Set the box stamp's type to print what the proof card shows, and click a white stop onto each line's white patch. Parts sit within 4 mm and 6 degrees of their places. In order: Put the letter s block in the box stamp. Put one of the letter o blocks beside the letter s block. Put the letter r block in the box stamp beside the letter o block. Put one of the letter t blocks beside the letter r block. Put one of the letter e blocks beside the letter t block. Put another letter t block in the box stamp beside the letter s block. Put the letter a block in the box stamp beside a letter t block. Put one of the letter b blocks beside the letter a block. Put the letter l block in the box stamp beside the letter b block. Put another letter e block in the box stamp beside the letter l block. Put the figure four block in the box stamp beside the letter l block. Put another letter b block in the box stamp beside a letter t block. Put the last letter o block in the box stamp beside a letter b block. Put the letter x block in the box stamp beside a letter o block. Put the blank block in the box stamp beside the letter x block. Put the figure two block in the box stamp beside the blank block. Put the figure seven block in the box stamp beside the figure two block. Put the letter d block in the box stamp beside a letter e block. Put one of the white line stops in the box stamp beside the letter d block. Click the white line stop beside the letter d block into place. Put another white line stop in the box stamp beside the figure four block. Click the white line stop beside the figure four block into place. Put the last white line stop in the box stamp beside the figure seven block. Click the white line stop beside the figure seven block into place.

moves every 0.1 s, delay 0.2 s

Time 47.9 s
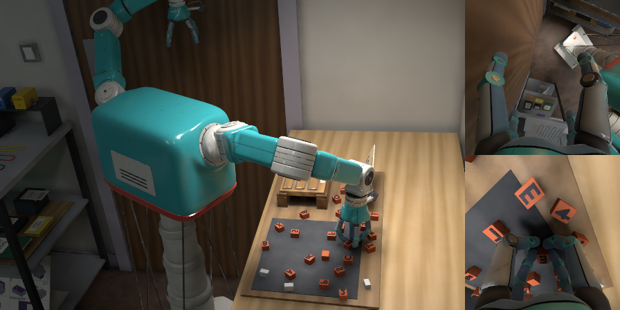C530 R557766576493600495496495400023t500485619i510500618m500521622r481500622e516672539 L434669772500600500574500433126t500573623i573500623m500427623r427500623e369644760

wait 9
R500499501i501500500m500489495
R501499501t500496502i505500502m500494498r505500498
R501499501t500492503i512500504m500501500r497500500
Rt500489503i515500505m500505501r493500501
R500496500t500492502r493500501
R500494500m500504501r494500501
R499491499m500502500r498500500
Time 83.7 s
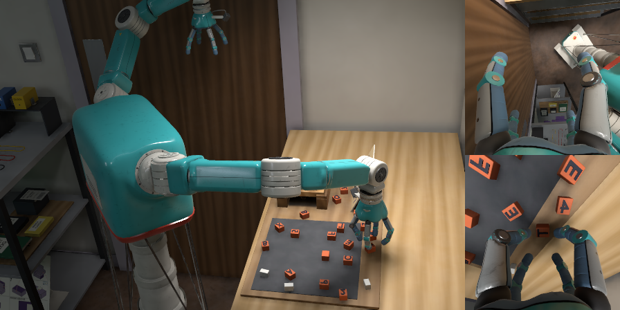C530 R568758564502600492590495457051t500468623i532500623m500532623r468500623e507682536 L459669741500600500544500410126t500573623i573500623m500427623r427500623e394644755

hold
hold
R500502500e501499503
R500506500499500499500
R499508500
R499509500
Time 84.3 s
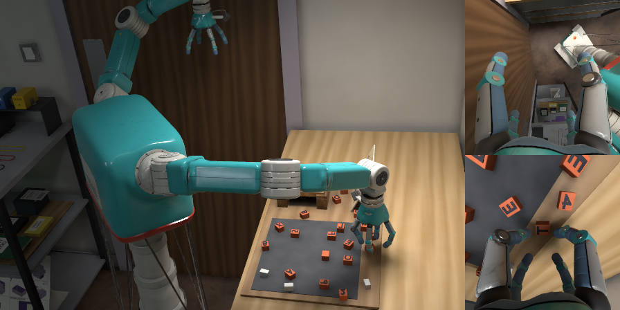C530 R569760564503600492591494458051t500468623i532500623m500532623r468500623e507683536 L458669742500600500544500410126t500573623i573500623m500427623r427500623e394644755

R499508499
R499505499t500504500i496500500m500496500r504500500
R499502500t500511500i489500500m500489500r511500500
R500500500t500503499i494500498m500494498r505500499
Rt500502500i497500500m500498500r502500500
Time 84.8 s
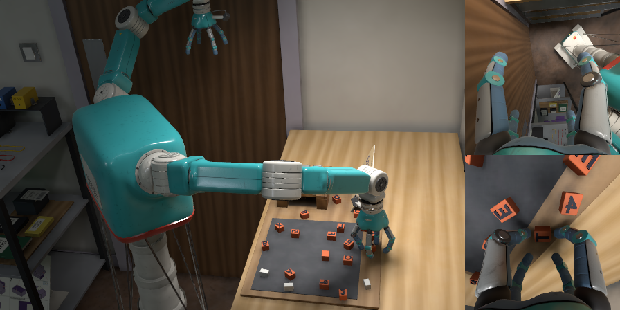C530 R569764563503600491591493458050t500468623i532500623m500531623r468500623e507684537 L459669742500600500544500410126t500573623i573500623m500427623r427500623e394644755

Rt500500501m500496500r504500500
Rt500499501i501500501m500497501r503500501
Rm500496500r504500500
Rt500504499i496500499m500497499r502500499
Ri496500500m500499500r502500500
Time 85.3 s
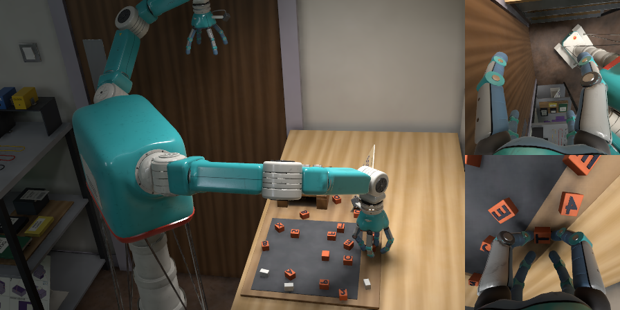C530 R569765564503600491591493458037t500474624i526500623m500523623r476500623e507685537 L458669742500600500544500410126t500573623i573500623m500427623r427500623e394644755

Rt500503499i496500499m500497499r503500499
Rt500505498i492500497m500492497r508500497
Rt500508497i487500494m500487495r512500495
Rt500508497
Rt500509497i488500496m500492497r508500497
